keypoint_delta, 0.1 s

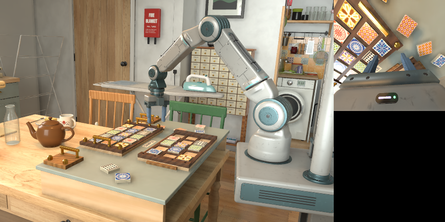R -36 373 1377, 0 100 -1, 88 0 47, 64. Base. Camera 556, 1 23 97, 100 -4 0

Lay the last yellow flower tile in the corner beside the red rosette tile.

R476494544493500512503500491 B500500500
